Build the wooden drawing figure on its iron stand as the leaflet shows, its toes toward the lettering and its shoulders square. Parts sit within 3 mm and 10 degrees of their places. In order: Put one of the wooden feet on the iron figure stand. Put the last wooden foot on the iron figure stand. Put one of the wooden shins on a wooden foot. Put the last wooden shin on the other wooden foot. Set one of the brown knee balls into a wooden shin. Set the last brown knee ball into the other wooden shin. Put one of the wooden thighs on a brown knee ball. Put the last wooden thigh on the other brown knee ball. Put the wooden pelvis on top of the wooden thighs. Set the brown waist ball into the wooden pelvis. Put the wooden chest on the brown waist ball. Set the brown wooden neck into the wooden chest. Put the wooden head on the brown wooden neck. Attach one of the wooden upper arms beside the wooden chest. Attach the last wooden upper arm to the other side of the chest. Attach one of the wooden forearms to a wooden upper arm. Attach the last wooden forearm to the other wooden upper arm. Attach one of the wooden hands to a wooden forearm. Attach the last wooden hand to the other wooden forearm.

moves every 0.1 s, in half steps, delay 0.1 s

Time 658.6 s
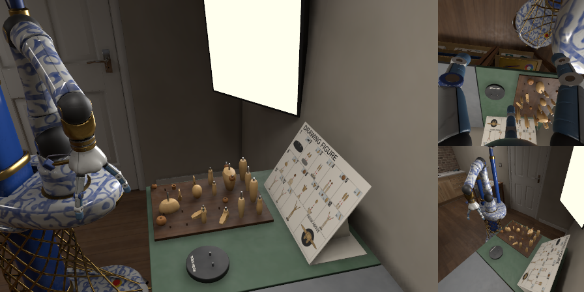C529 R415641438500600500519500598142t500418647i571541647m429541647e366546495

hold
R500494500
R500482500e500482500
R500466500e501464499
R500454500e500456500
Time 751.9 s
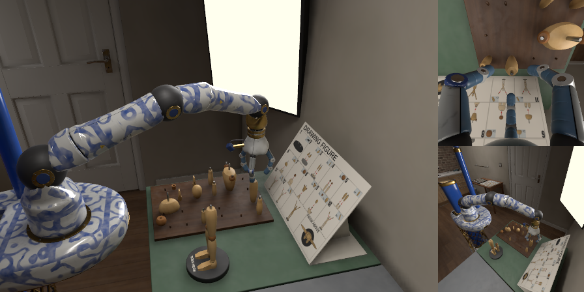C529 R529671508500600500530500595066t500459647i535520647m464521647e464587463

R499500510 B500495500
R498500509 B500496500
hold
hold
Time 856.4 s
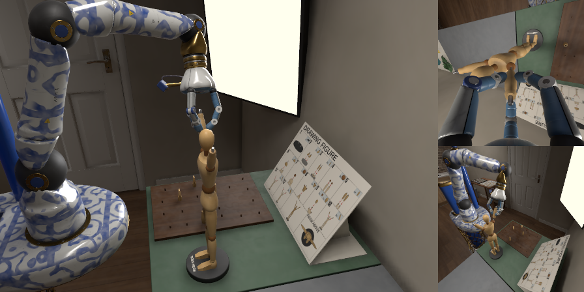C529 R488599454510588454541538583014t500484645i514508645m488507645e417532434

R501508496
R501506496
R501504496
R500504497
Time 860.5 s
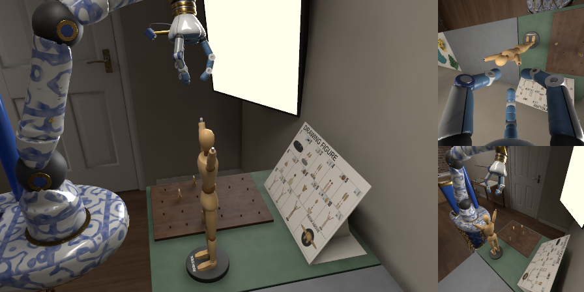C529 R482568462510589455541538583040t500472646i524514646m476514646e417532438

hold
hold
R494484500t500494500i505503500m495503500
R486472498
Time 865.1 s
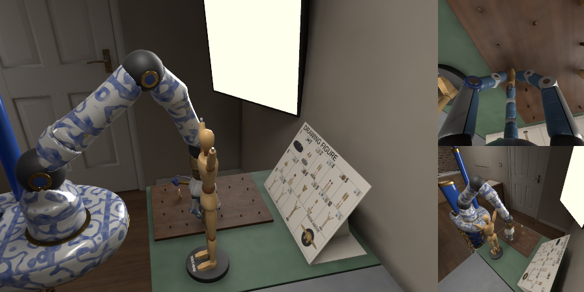C529 R484694481500600500566500575019t500483646i515509646m484509645e455561450

R500520500t500505498i493496497m507497497
R500512500t500510495i487493492m513493492
hold
Rm511494494
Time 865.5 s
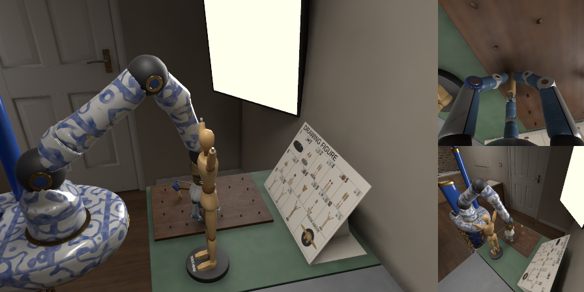C529 R484698481500600500566500575012t500486645i512507645m488507644e457564451

hold
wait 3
R500488500
R500476500
R499470499
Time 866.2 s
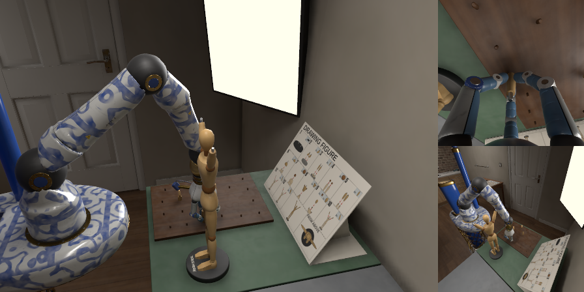C529 R484696481500600500566500575011t500486645i512507645m488507644e456563451

R499474499
R500484500
hold
hold
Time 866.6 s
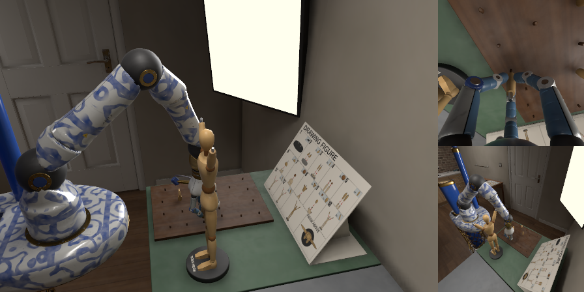C529 R484691481500600500566500575011t500486645i512507645m488507644e454559449

hold
hold
R500500503 B500499500
hold
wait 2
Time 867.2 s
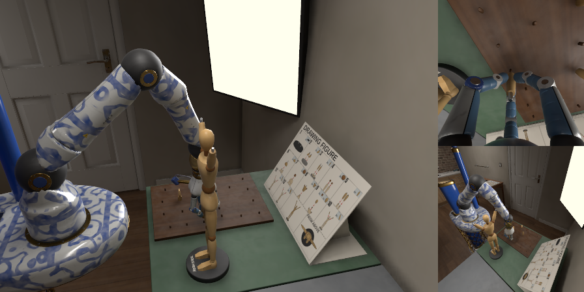C529 R484692481500600500566500575011t500486645i512507645m488507644e454560449

R494478497
R486452495
R470430489501498501500
R458418483504496501500
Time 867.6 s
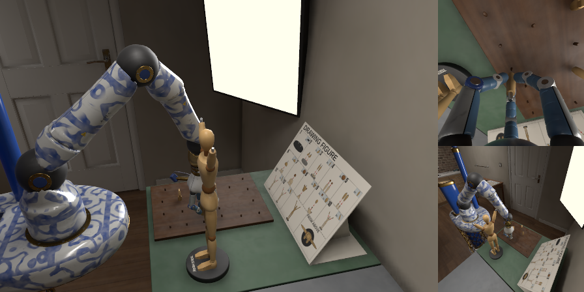C529 R483686480500600500566499575011t500486645i512507645m488507644e451556447

R451412479507494501500
R445412477509492502500
R444416476510492504500
R444416476512492505500
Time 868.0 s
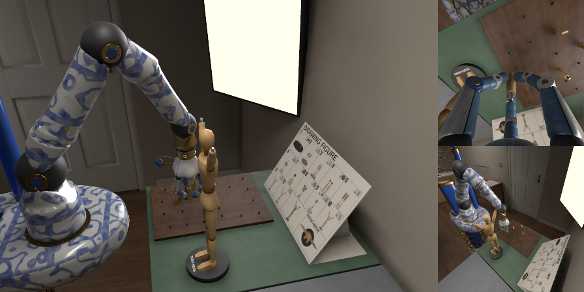C529 R472667476500600506563495578011t500486645i512507645m488507644e436541436

R449416472512490505500
R457414466512490505500
R467416462512492505500
R474416460510492504500
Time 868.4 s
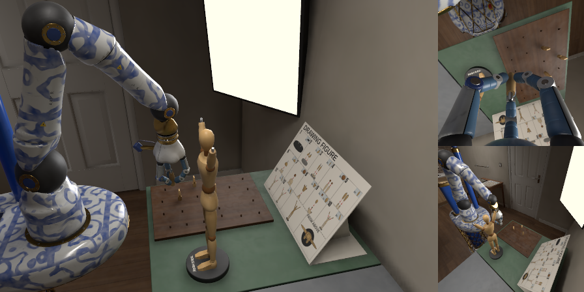C529 R461648470498599514557490581011t500486645i512507645m488507644e413530427

R484414455510490504500
R492416452513490504500
R502416445513492504500
R509416440511492502500
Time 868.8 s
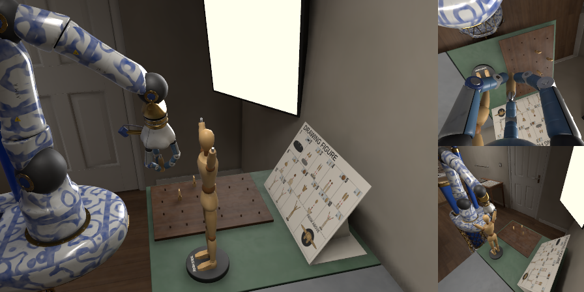C529 R457629460496597522552483584011t500486645i512507645m488507644e391528431

R517418437511490502500
R525422434511490502500
R531424431511492502500
R534426431513492501500
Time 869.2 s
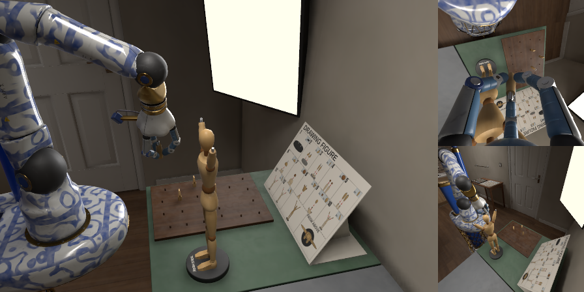C529 R460611446493595531547476585011t500486645i512507645m488507644e386528431

R537426430511490500500
R541428429511490500500
R548434430513492501500
R554440430513492501500
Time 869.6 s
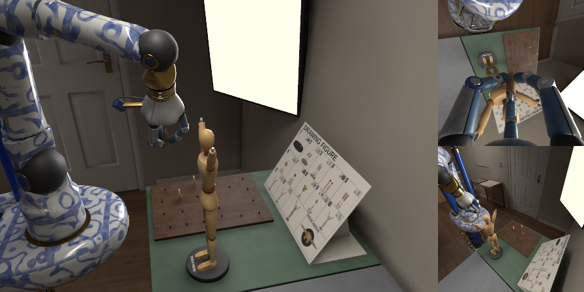C529 R468595431491592539541468585011t500486645i512507645m488507644e394527426

R559448432511492500500
R565456438510492498500
R572468442510492498500
R578480447510494498500
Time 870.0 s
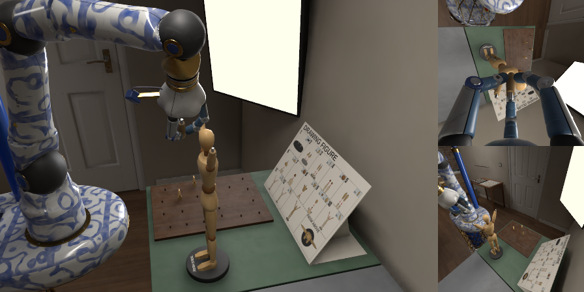C529 R481582417489588546535461585011t500486645i512507645m488507644e411530416

R572498460507498498500
R556512475
R531524496503500500500
R512532511
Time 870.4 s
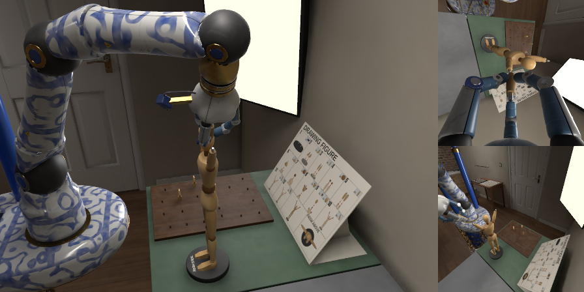C529 R495581409488586550533456584011t500486645i512507645m488507644e427537407

R502520510
R500506503499500499500
hold
hold
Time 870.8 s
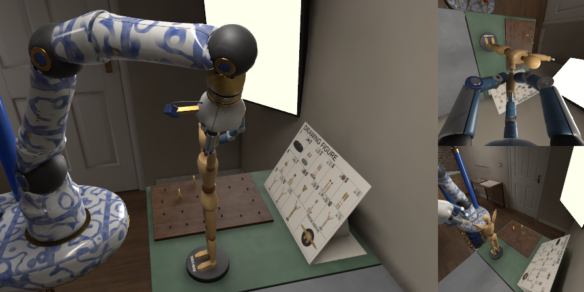C529 R497585410488586550533456583011t500486645i512507645m488507644e428538407

Rt500508496i489492494m510493495
hold
hold
R499500501
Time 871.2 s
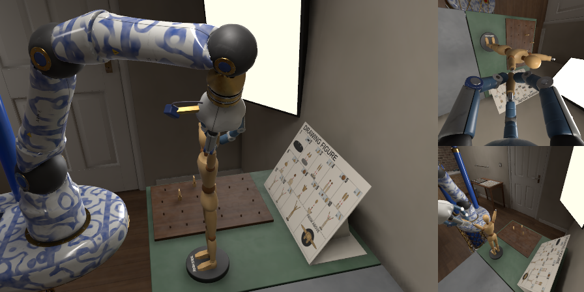C529 R497585410488586550533456584011t500486645i512506645m487506645e428537407

R500504503
R499508504
R500510506
R500508506
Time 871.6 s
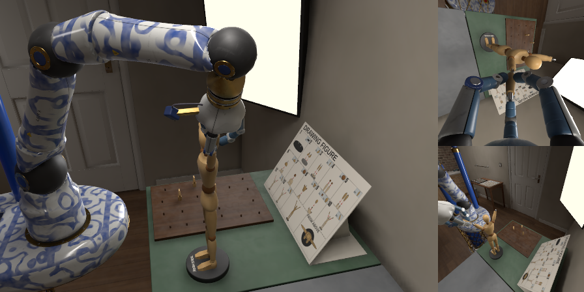C529 R497587411488586550533456584011t500486645i512506645m487506645e428537407

R499508504
R499508504
R499506504
R499506504
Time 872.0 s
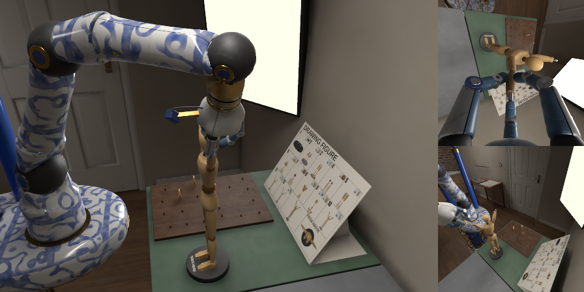C529 R497589412488586550533456584011t500486645i512506645m487506645e427537408

R499504504
R500504503i490493494m511494494
R500506503
hold
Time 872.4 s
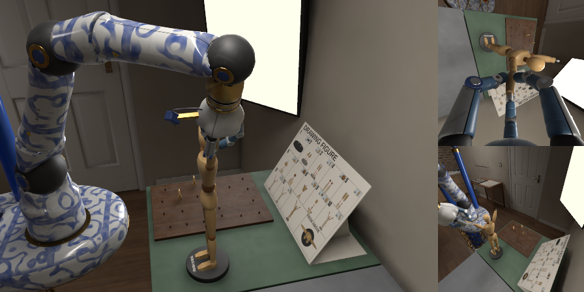C529 R497590413488586550533456584011t500486645i512506645m487506645e427537408

R499502501
hold
hold
hold
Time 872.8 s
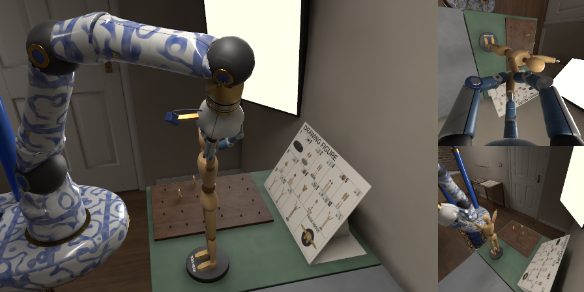C529 R497590413488586550533456584011t500486645i512506645m488506645e427537408

hold
hold
R503488494
R504478487
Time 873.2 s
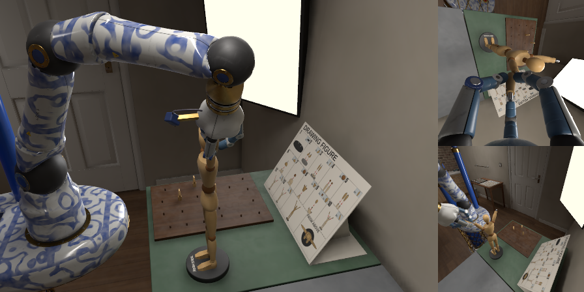C529 R497590413488586550533456584011t500486645i512506645m488506645e427537408

R504476484
R501478487
R501488493
hold
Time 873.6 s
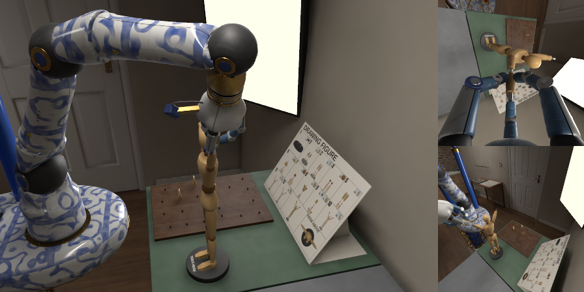C529 R497585410488586550533456584011t500486645i512506645m488506645e428537407

hold
R500498500
hold
hold
hold
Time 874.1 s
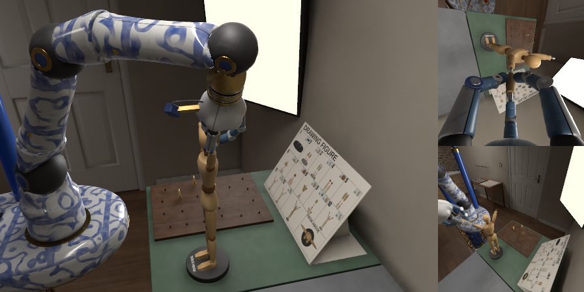C529 R497585410488586550533456584011t500486645i512506645m488506645e428538407

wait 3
R500500500
hold
hold
R500502500
R499504501
R497506506
R496508507
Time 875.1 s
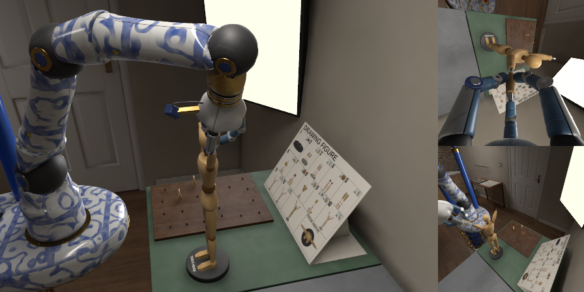C529 R497585410488586550533456584011t500486645i512506645m488506645e428538407

R497508506
R499508504
R499508504
R499506504
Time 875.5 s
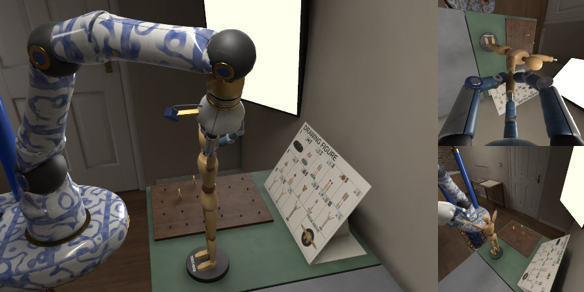C529 R497588411488586550533456584011t500486645i512506645m488506645e427537407

R499506504
R499506504
R499504504
R500504503
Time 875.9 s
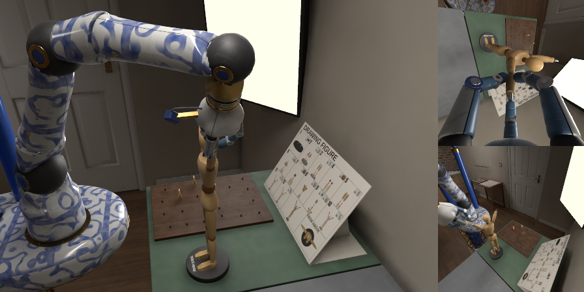C529 R496589412488586550533456584011t500486645i512506645m488506645e427537408

R500506503
hold
R499502501
hold
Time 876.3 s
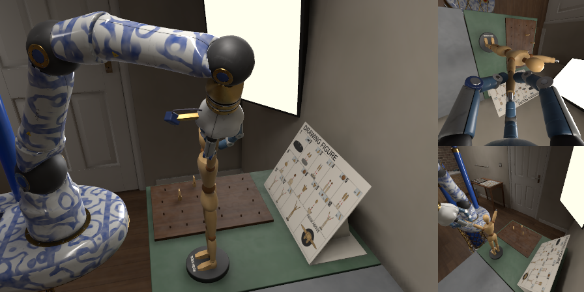C529 R496590413488586550533456584011t500486645i512506645m488506645e427537408

hold
hold
R499502501
R499504504
R499506504
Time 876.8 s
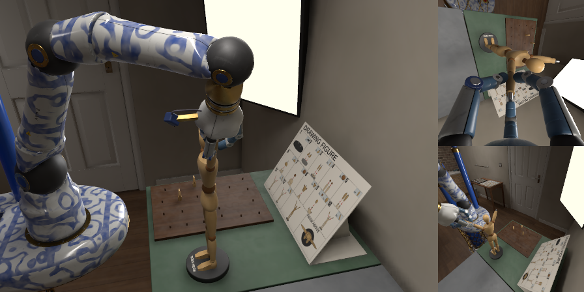C529 R496590413488586550533456584011t500486645i512506645m488506645e427536408

R500506503
R500504503
hold
hold
